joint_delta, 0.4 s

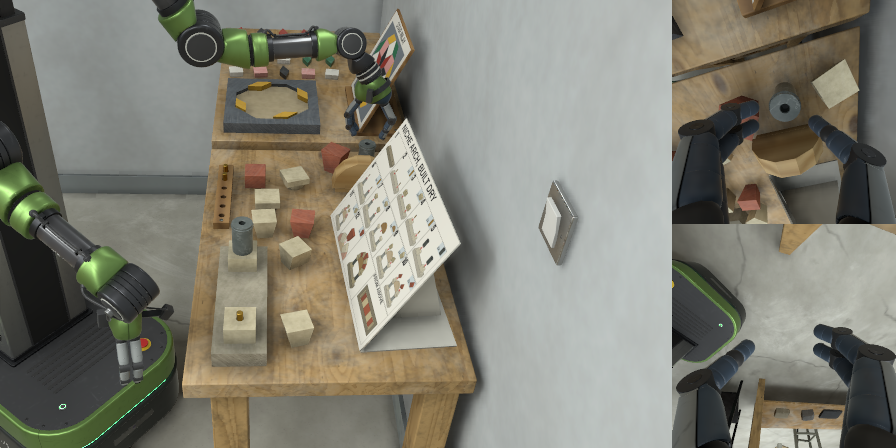R joints -4 23 49 18 -104 37, 517 -174 735, 0 -11 -99, 84 -54 6, 65, tips 0 -42 145, 12 40 146, -12 40 146. L joints 47 25 68 21 -58 146, 513 640 867, 0 0 -100, 95 33 0, 54, tips 0 36 146, 12 -35 146, -12 -35 146. Torso joints 693. Base. Camera 1279 -694 1772, -42 66 -62, 82 57 7

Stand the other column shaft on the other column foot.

R500500500500500500501t500500500i500500500m500500500 L500504471506523489493t500496500i500503500m500503500 B500500500
